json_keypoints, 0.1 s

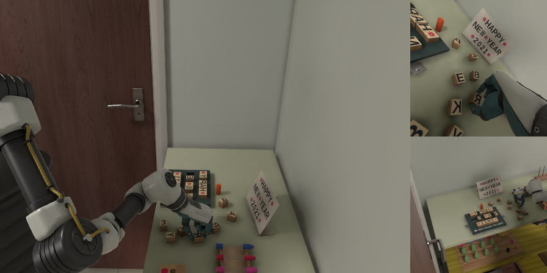R 308 -484 844, -6 -6 -100, 67 -74 0, 13, tips 15 27 124, 15 66 125, 6 43 74, -10 40 66, -22 39 59. Base. Camera -385 -855 1583, 79 41 -46, 47 -88 2
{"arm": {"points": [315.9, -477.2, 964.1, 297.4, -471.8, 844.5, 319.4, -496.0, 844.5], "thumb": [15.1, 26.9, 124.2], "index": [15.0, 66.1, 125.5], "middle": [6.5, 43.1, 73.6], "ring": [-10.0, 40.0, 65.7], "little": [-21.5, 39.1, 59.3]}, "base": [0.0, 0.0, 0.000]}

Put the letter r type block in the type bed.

{"arm": {"points": [315.9, -477.2, 963.9, 301.6, -476.5, 844.3, 315.1, -491.3, 844.3], "thumb": [16.0, 39.9, 121.2], "index": [17.0, 53.1, 121.5], "middle": [6.5, 43.1, 71.0], "ring": [-10.0, 39.9, 63.0], "little": [-20.5, 39.1, 56.3]}}
